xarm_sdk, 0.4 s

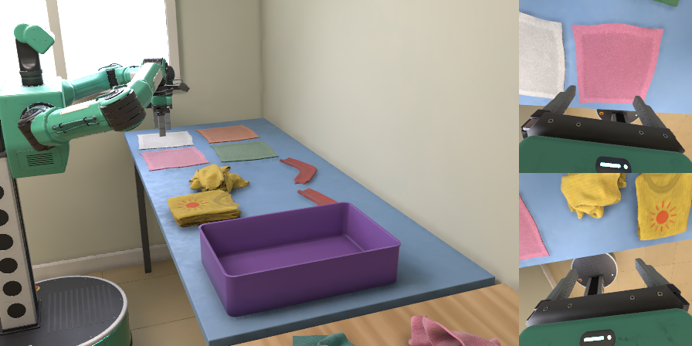R 451 -219 246, 0 0 -100, 0 -100 0, 110. L 545 202 152, 0 0 -100, -11 -99 0, 110. Base. Camera 187 -2062 740, 30 89 -34, 94 -33 -2
right.set_servo_cartesian([450.9, -218.7, 246.1, -180.0, 0.1, 0.0])
right.set_gripper_position(850)
left.set_servo_cartesian([545.3, 202.3, 152.2, -180.0, 0.2, -6.5])
left.set_gripper_position(850)
base.move(0.0, 0.0, 0.0)

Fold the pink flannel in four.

right.set_servo_cartesian([451.1, -218.7, 246.0, -180.0, 0.1, 0.0])
left.set_servo_cartesian([560.7, 214.9, 146.6, -180.0, -0.1, -17.8])
base.move(0.2, 0.2, 0.0)
